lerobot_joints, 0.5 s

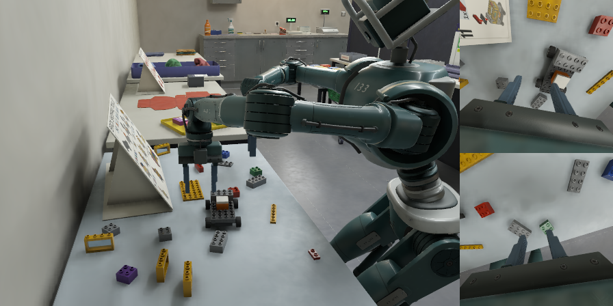R joints 93 43 -94 114 -88 87 -121, 405 -150 100, -1 0 -100, 20 -98 0, 40. L joints 101 25 -108 83 98 -85 -18, 515 137 94, -2 12 -99, -96 -28 -1, 59. Torso joints 295. Base. Camera 309 1005 533, 14 -92 -36, -99 -15 0
{"right_j1.pos": 92.9, "right_j2.pos": 43.3, "right_j3.pos": -93.8, "right_j4.pos": 114.1, "right_j5.pos": -88.4, "right_j6.pos": 87.5, "right_j7.pos": -120.9, "right_grip.pos": 37, "left_j1.pos": 100.7, "left_j2.pos": 24.9, "left_j3.pos": -107.8, "left_j4.pos": 82.8, "left_j5.pos": 98.5, "left_j6.pos": -84.6, "left_j7.pos": -18.3, "left_grip.pos": 53, "t1.pos": 295.4, "forward.pos": 0.0, "left.pos": 0.0, "turn_left.pos": 0.0}

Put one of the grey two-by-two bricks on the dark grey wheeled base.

{"right_j1.pos": 92.8, "right_j2.pos": 43.3, "right_j3.pos": -93.8, "right_j4.pos": 114.1, "right_j5.pos": -88.4, "right_j6.pos": 87.4, "right_j7.pos": -120.9, "right_grip.pos": 37, "left_j1.pos": 95.3, "left_j2.pos": 17.5, "left_j3.pos": -113.0, "left_j4.pos": 53.8, "left_j5.pos": 96.2, "left_j6.pos": -91.9, "left_j7.pos": -32.6, "left_grip.pos": 49, "t1.pos": 296.0, "forward.pos": 0.0, "left.pos": -0.1, "turn_left.pos": 0.0}
